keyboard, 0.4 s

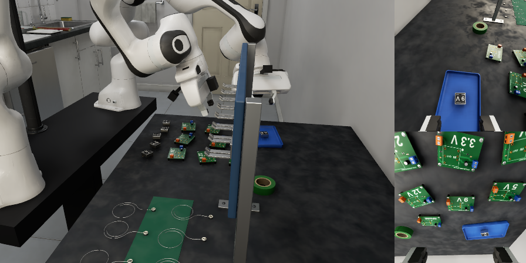R 36 344 925, 38 92 -9, 23 0 97, 75. L 226 356 1013, 7 67 -74, -100 0 -9, 44. Camera 1274, 0 42 91, 100 -1 0

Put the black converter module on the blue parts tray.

R> w1 L> r8 w5
